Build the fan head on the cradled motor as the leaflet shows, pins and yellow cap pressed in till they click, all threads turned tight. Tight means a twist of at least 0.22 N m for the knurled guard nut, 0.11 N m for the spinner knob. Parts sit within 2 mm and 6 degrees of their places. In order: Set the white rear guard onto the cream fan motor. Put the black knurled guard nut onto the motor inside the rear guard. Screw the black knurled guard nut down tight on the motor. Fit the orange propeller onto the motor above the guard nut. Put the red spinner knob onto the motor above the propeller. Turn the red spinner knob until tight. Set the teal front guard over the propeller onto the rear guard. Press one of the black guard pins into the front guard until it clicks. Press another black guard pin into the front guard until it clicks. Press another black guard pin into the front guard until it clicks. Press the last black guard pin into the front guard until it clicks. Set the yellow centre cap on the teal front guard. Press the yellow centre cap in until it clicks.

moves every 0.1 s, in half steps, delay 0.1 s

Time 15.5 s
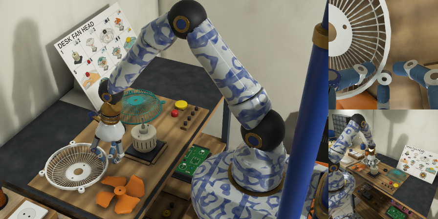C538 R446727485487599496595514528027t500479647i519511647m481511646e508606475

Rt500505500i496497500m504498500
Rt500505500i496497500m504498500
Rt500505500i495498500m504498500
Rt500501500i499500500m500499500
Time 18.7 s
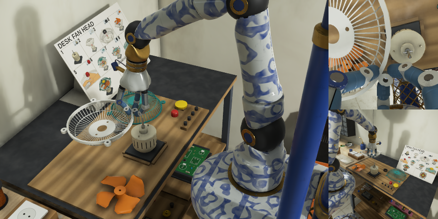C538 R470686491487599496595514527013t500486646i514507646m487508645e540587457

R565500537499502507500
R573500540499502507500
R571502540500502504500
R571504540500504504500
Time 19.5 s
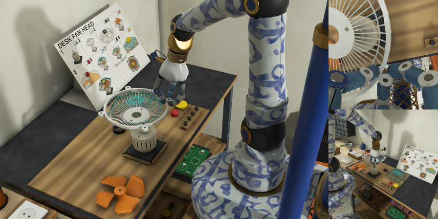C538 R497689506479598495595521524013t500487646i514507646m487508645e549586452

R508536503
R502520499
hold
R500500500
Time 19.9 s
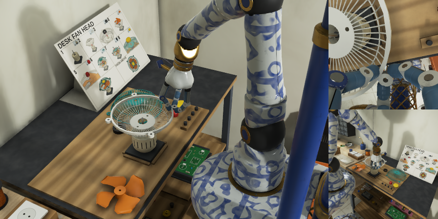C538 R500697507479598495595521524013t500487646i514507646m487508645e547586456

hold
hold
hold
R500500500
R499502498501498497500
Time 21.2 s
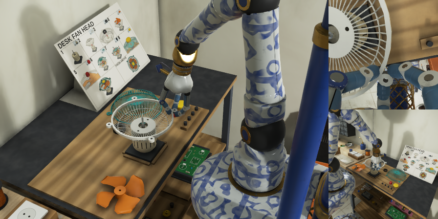C538 R500701507481598496595519525013t500487646i513508646m487508645e546587459

R500510500
R500510500
R500510500
R500510500
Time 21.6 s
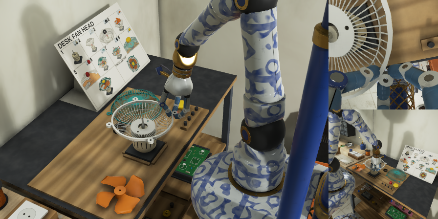C538 R500703507481598496595519525013t500487645i513508646m487508646e546587460

R500510500
R500510500t500522486i470484477m530484477
R500508500
hold
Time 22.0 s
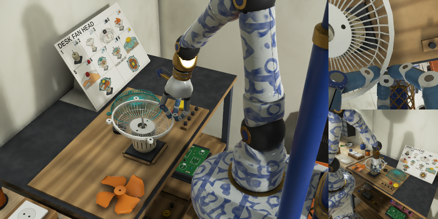C538 R500705507481598496595519525013t500488645i513509646m486508646e545588462

hold
hold
R500494500
R500488500m531485477
R500484500
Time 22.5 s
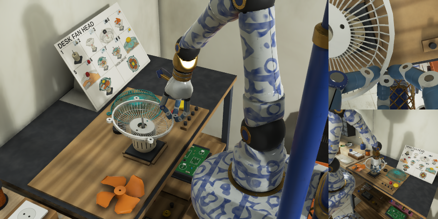C538 R500705507481598496595519525013t500488645i513509646m486508646e545588462

R500482500
R500482500499500498500
R500484500
hold
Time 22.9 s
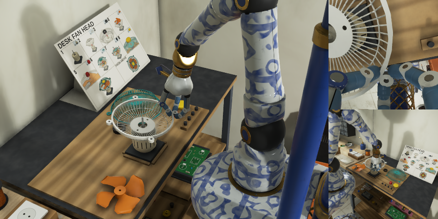C538 R500702507482598496595519525013t500488645i513508646m487509646e546587460

R500496500
hold
hold
hold
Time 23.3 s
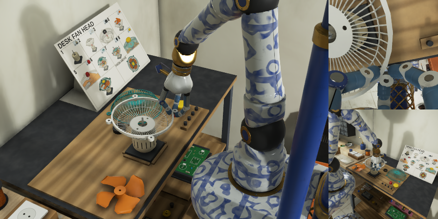C538 R500701507482598496595518525013t500488645i513508646m487509646e546587459

R499502498499498494500
R498504496498496487500
R496506497499498489500
R499508498
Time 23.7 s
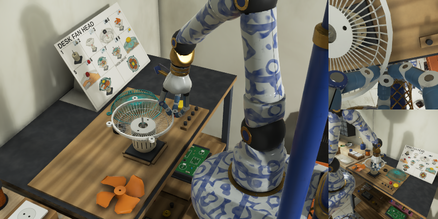C538 R500701507487599495595514526013t500488645i513508646m487509646e545587460

R500510500t500521488m531484476
R500510500
R500510500
R500510500
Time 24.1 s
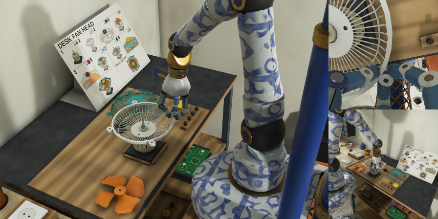C538 R500703507489599495596512526013t500487646i513508646m487509646e544588462

R500510500t500523486
R500510500
hold
hold
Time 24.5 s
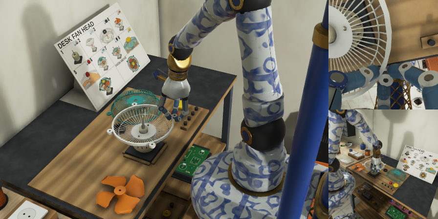C538 R499706507489599495596512526013t500487646i513508646m487508645e543588463

hold
Rt500512494i483492490m517492490
Rt500501500i499500500m501500500
Rt500499500i501500500m499500500
Rt500498500i501500500m499500500
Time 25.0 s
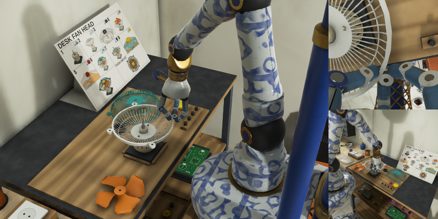C538 R499706507489599495596512526015t500486646i514508646m486509646e543588463

R500502500t500498499i501500499m499500499
Rt500498499i501501499m498501499
Rt500493500i505503500m494503500
Rt500493501i506504501m494503501
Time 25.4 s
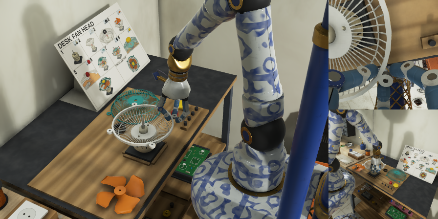C538 R499706507489599495596512526020t500483646i516509646m484510645e543588464

Ri504502501m496501501
hold
Rt500499500
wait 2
R503476501
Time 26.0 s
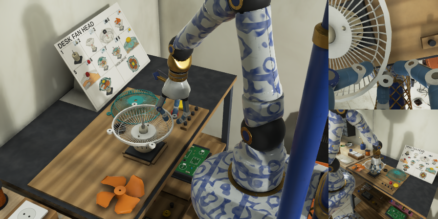C538 R499706507489599495596512526032t500476646i521512647m479512646e543588464

R499456503t500497500i502502500m498502500
R479454511503498501500t500491500i507505500m493504500
R454464520509494504500t500488500i510506500m490506500
R438476524519490511500
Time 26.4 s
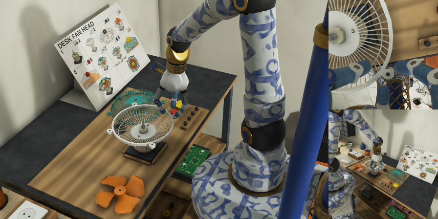C538 R497698508488599497595512528041t500471646i524514647m475514646e544587460

R434482524530486516500
R431488523540482522500
R431492523546476526500
R432494525548470525500
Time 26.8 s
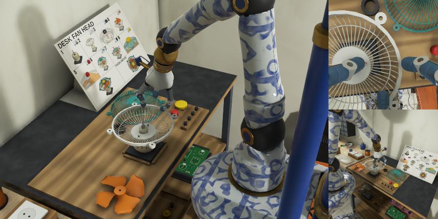C538 R482695514475595518590515542056t500464646i531518647m469518647e543587458

R430496526546466520500
R427498525537466511500
R426498526525464501500e469514533
R427498528512464488500e468520552
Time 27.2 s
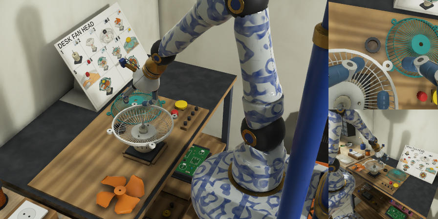C538 R467694521460584536575508566056t500464646i531518647m469518647e540588459

R427502529503464479500e461528566
R429514528493464468500e449540581
R433526527485462461500
R451544522480462459500
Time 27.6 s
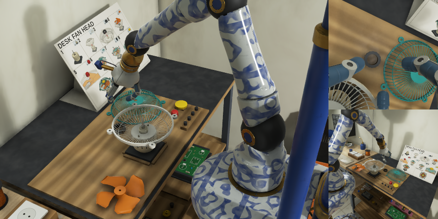C538 R452696527469592525555496583056t500464646i531518647m469518647e531594472

R469562513478464460500
R487570506474468461500
R500570500472474462500
R506564499476480470500
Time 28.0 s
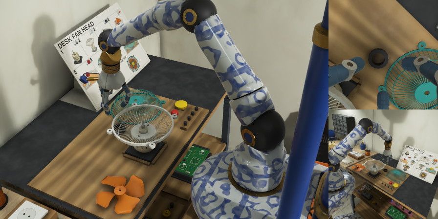C538 R447709529495600501531500595056t500464646i531518647m469518647e516611490

R508556498483486479500
R506548499489494487500
R504538498496498496500
R501522497
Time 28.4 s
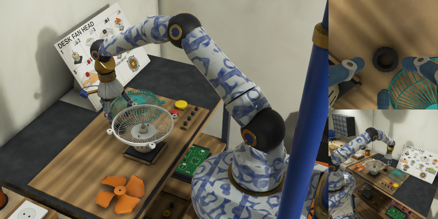C538 R449720528509599490524508597056t500464646i531518647m469518647e508625497

hold
hold
hold
R504520500512500510500
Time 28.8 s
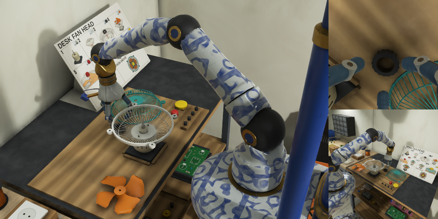C538 R449722528509599490524508597056t500464646i531518647m469518647e507627498

R511540499521500519500e525466492
R512542496516500514500e519480497
R506534499
R500522500501500502500
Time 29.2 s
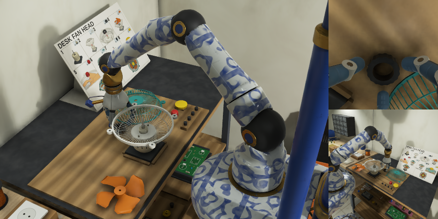C538 R451730528501600500523500597056t500464646i531518647m469518647e510623497

hold
hold
Rt500502500i497498500m502499500
Rt500505500i495497500m504498500
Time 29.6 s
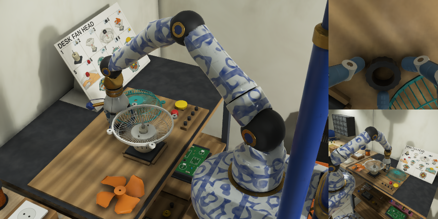C538 R450732528500600500523500597056t500464646i531518647m469518647e510624497

hold
Rt500505500i495497500m504498500
Rt500504500m504498500
Rt500505499i493496498m507496498
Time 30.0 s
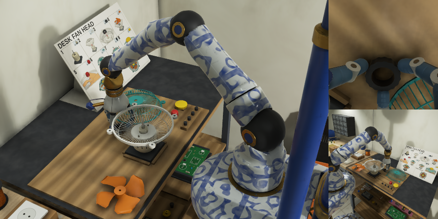C538 R450731528500600500523500597046t500469646i526515647m473516647e510624497

Rt500517493i478488489m521488490
Rt500527487i467481479m533481480
hold
R500500500m531482482
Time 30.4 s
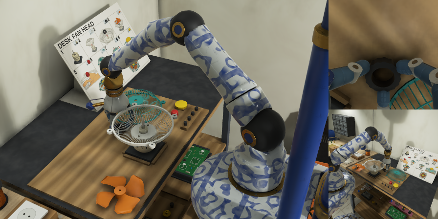C538 R450732528500600500523500597040t500472646i524514646m475515646e510624497

Rt500524489i469482481m530482482
hold
hold
R499478503
R497458504
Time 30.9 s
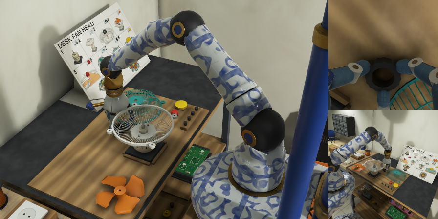C538 R450731528500600500523500597040t500472645i524514646m476515646e510624497

R492452511500492500500
R486454516500484500500
R486452516500470500500
R490446512501456502500
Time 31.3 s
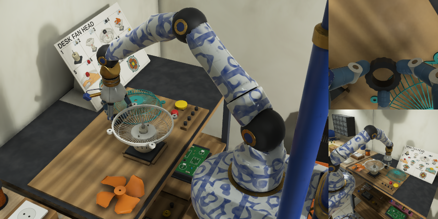C538 R448721531500600500515500599040t500472645i524514646m476515646e511621496

R496442504501440502500
R502440499500428500500
R504440496500412500500
R506440495501398502500e531486509
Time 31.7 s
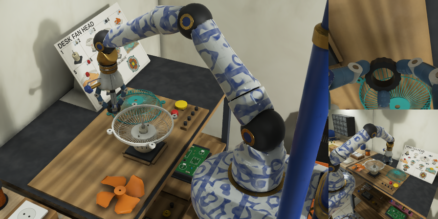C538 R448709531500600500468500595040t500472645i524513646m476515646e515618496

R509440491501390502500e534486510
R513442487500386500500e532486506
R517448480500384500500e533484504
R521452474501384502500i468483481m529481482e537480502
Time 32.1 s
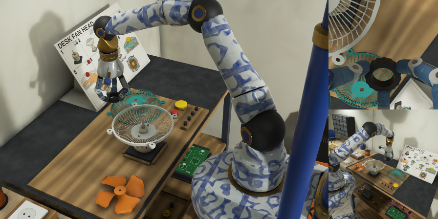C538 R450696529500600500409500541040t500472645i524513646m476515646e521615498

R527458469501384502500e543480501
R532466462502382499500e545480500
R536476460502384499500e546482502
R537484457500384500500e548486503
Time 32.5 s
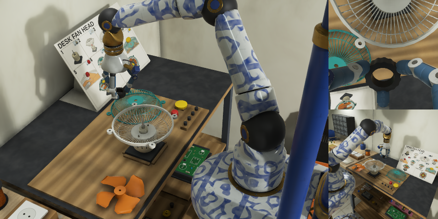C538 R456688521500600501409500458040t500472645i524514646m475514646e531610498

R539490456500384500500e549492505
R540496455500384500500i469483482e549496509
R539498454500388500500e546500513
R537500457500396500500
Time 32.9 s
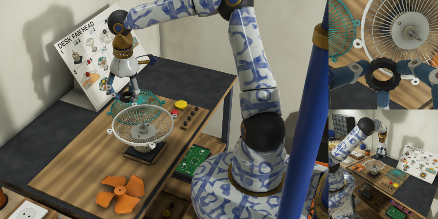C538 R464687512500600501472500404040t500472645i524514646m475514646e541608498

R534500461500408500500
R530498465500422500500
R525498470500438500500
R522500476500452500500
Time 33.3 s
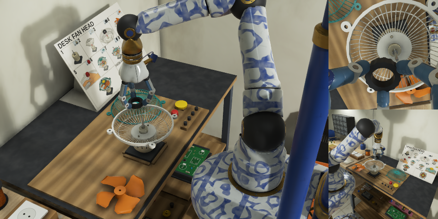C538 R471687504499600501535501406040t500472645i524514646m475514646e550608500

R517500480498466501500
R514500484497480499500
R509500491499492498500
hold
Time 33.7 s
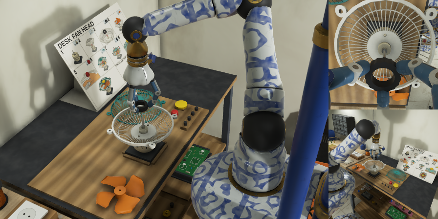C538 R474687500500600500555500417040t500472645i524514646m475514646e554609501

hold
hold
R502522504
R505546506
R503564505503500501500e494520519
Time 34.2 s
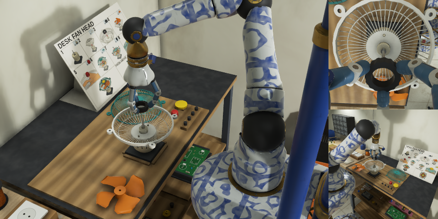C538 R475689500500600500555500416040t500472645i524514646m475514646e554609502

R501568502e489520519
R501560497503500501500e487518515
R502546499i470482482m530482483
R500524500
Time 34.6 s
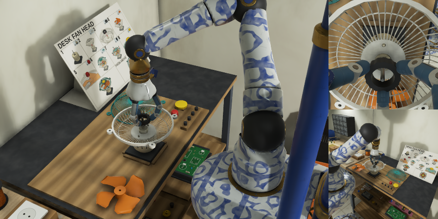C538 R475702501500600501555501417040t500472645i524514646m475514646e551613506

R500508500
hold
hold
hold
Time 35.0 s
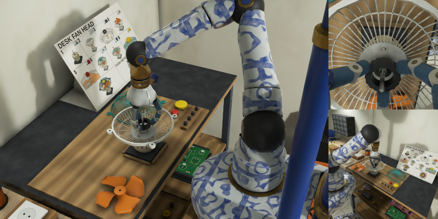C538 R475706501500600502555502417040t500472645i524514646m475514646e551614506

R500502500
R500504500
R500506500
R500510500
R500512500
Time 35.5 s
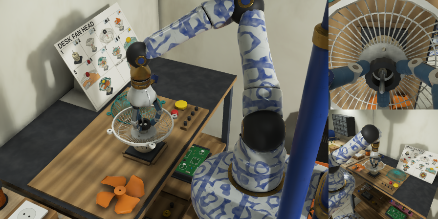C538 R475706501500600502555502417040t500472645i524514646m475514646e550615507

R500512500
R500510500
R500498500
hold
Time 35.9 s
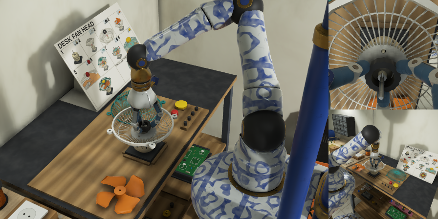C538 R475708501499600502555502417040t500472645i524513646m475514645e550615507

hold
hold
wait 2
R498500501
R497500499
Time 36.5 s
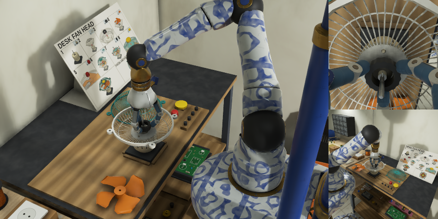C538 R475708501500600502555502417040t500472646i524513646m475514645e550615507

R497500499
R499504498
R500506500
R500508500
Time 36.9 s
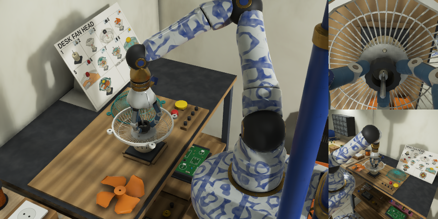C538 R475708500500600502555502417040t500472646i524513646m475514645e550615507

R500508500
R500510500
R501508502
R500500500
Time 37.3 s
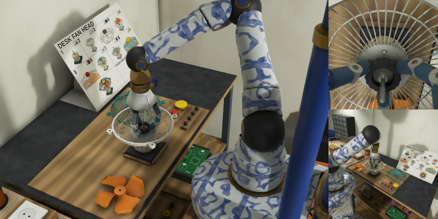C538 R475710500500600502555502417040t500472645i524514646m475515646e549616507

hold
hold
R501500502
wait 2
R501500502500534500500
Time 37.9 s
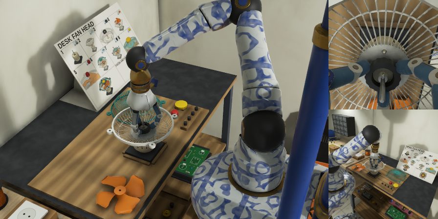C538 R475710500500600502555502417040t500472645i524513646m475515646e549615507

R500500500500568500500
R500502500499592498500i470484482m530481482
R500502500499604498500e480472470
R500502500499612498500
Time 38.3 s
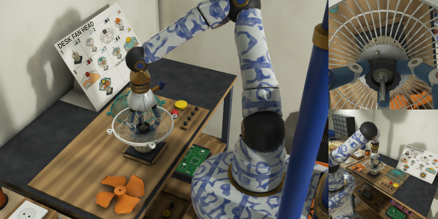C538 R475710500500600502517502401040t500472645i524514646m475515646e547611503

R500502500497614499500
R500502500497612499500
R500502500499612498500e480478468
R500502500499610498500
